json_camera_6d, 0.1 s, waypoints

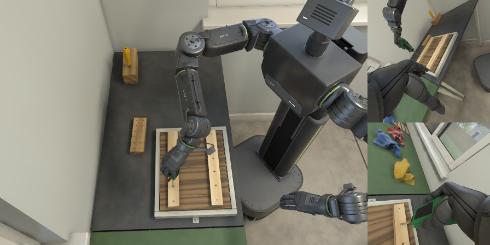R -31 176 1057, -9 56 82, -69 56 -46, 36, tips 4 6 104, 20 53 108, 2 57 108, -14 59 104, -28 45 93. L 375 272 984, 0 54 84, 88 40 -25, 81, tips 13 10 103, 18 -89 104, 3 -90 105, -11 -90 102, -24 -88 86. Base. Camera 1993, 0 -54 -84
{"right": {"position": [-0.031, 0.176, 1.057], "rotation": [0.718, 0.607, -0.341, -0.691, 0.560, -0.457], "gripper": 0.036, "thumb": [0.004, 0.006, 0.104], "index": [0.020, 0.053, 0.108], "middle": [0.002, 0.057, 0.108], "ring": [-0.014, 0.059, 0.104], "little": [-0.028, 0.045, 0.093]}, "left": {"position": [0.375, 0.272, 0.984], "rotation": [0.471, -0.742, 0.478, 0.882, 0.396, -0.254], "gripper": 0.081, "thumb": [0.013, 0.010, 0.103], "index": [0.018, -0.089, 0.104], "middle": [0.003, -0.090, 0.105], "ring": [-0.011, -0.090, 0.102], "little": [-0.024, -0.088, 0.086]}, "base": [0.000, 0.000, 0.000]}

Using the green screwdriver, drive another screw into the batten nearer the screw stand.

{"right": {"position": [-0.031, 0.180, 1.065], "rotation": [0.717, 0.606, -0.344, -0.694, 0.572, -0.438], "gripper": 0.022, "thumb": [0.003, 0.028, 0.101], "index": [0.019, 0.050, 0.107], "middle": [0.003, 0.051, 0.107], "ring": [-0.012, 0.049, 0.102], "little": [-0.024, 0.044, 0.093]}, "left": {"position": [0.374, 0.272, 0.984], "rotation": [0.466, -0.745, 0.478, 0.885, 0.389, -0.257], "gripper": 0.081, "thumb": [0.013, 0.010, 0.103], "index": [0.018, -0.089, 0.104], "middle": [0.003, -0.090, 0.105], "ring": [-0.011, -0.090, 0.102], "little": [-0.024, -0.088, 0.086]}, "base": [0.000, 0.001, 0.000]}
